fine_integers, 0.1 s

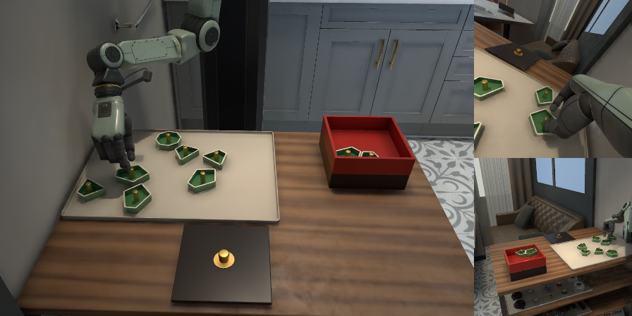R 598 -157 68, 4 18 -98, 99 10 6, 10, tips 19 35 148, 20 78 150, 8 52 89, -13 49 80. Camera 1348 238 707, -78 -12 -62, -15 99 0
59808,-15701,6751,-20316,-22650,-2479,1038,1937,3531,14849,2049,7752,15002,760,5205,8907,-1344,4885,7957

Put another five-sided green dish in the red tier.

59816,-15697,6451,-20346,-22648,-2469,1035,1946,3518,14852,2017,7675,14992,794,5179,8884,-1342,4891,7905
